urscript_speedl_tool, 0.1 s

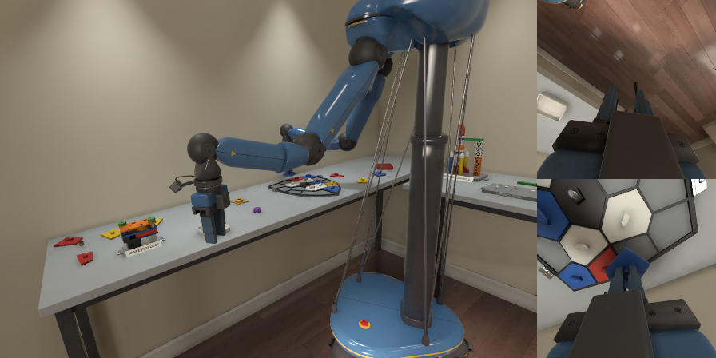R 87 379 1526, 0 100 0, -96 0 -29, 12. L -160 318 665, 0 100 1, -37 1 -93, 34. Base. Camera 445, -2 26 96, 100 8 0

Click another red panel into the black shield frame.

speedl(in_tool([0.004, 0.021, 0.001, 0.00, 0.01, -0.10]), a=5) # right
rq_move(255) # right
speedl(in_tool([-0.003, 0.022, -0.002, 0.00, 0.00, -0.08]), a=5) # left
rq_move(164) # left
set_base([0.000, 0.000, 0.00])
